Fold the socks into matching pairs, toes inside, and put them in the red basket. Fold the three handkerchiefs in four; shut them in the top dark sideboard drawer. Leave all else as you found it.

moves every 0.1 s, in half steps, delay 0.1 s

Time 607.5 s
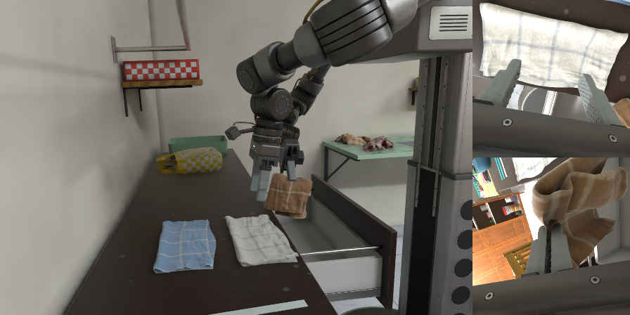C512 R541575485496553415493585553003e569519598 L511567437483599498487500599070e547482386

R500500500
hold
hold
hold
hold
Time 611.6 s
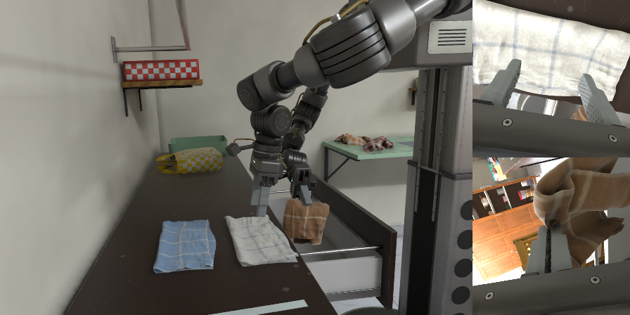C512 R549590471505540409494591540003e571534586 L511578437483599497487500599070e548492386

R502526500e499538506 L500526500e496532498
hold
hold
hold
hold
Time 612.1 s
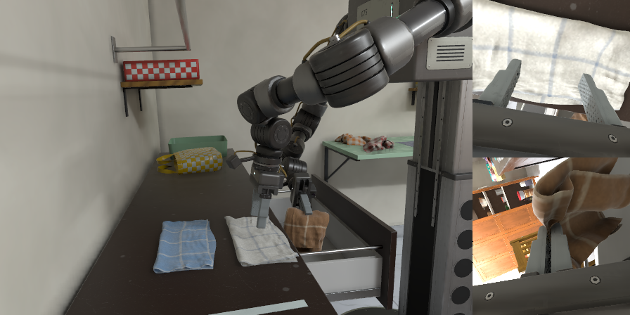C512 R549595471505540409494591540003e571541587 L511584437483598498487500599070e547498386

hold
hold
hold
hold
hold
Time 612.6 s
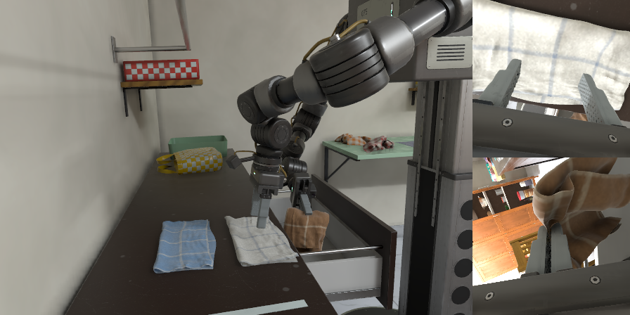C512 R550596471505540409494591540003e571541587 L511584437483599498487500599070e547498386

hold
hold
hold
hold
R500502498
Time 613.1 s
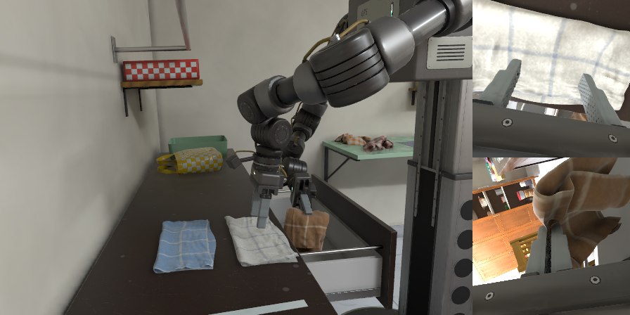C512 R550596471505540409494591540003e571541587 L511584437483599498487500599070e547498386

R501512496498500500500
R501524492496500498500
R503542488494500497500
R506554487494500497500
R507560489494500499500
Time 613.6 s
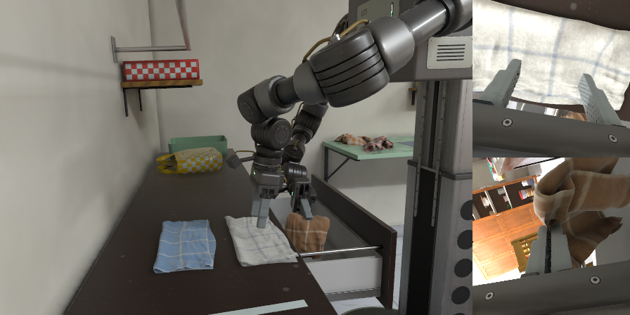C512 R550601469505538407495593537003e572543581 L511584437483599498487500599070e547498386

R507560493494498499500
R505558495492498499500
R504558499492498497500
R505556507
R504556515498500500500
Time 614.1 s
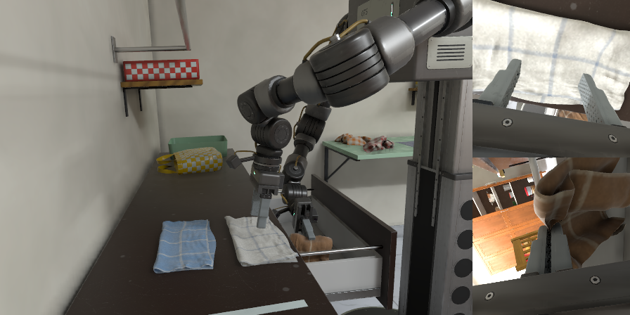C512 R551615468507532405496595532003e572546571 L511584437483599498487500599070e547498386

R500550528
R497544538502500500500
R494538550506500501500
R495534554510500501500
R495534556514500502500
